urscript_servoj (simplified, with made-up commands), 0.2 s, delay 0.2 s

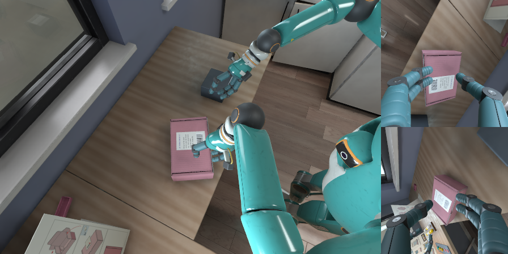R joints 108 46 -90 84 -75 35 1, 602 50 195, 37 61 -70, -37 -60 -71, 44, tips 0 -31 145, 12 30 146, -12 30 146. L joints 112 75 -90 110 -93 85 97, 502 281 198, 30 23 -93, 72 58 38, 44, tips 0 31 145, 12 -30 146, -12 -30 146. Torso joints 474. Base. Camera 388 484 824, 30 -36 -88, -82 -57 -4
right: servoj([1.8916, 0.7947, -1.5732, 1.4704, -1.3044, 0.6064, 0.0142])
right: rq_move(167)
right: set_thumb([0.000, -0.031, 0.145])
right: set_index([0.012, 0.030, 0.146])
right: set_middle([-0.012, 0.030, 0.146])
left: servoj([1.9535, 1.3085, -1.5737, 1.9236, -1.6294, 1.4789, 1.6961])
left: rq_move(166)
left: set_thumb([0.000, 0.031, 0.145])
left: set_index([0.012, -0.030, 0.146])
left: set_middle([-0.012, -0.030, 0.146])
set_torso([0.474])
set_base([0.000, 0.000, 0.0000])

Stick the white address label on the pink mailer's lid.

halt
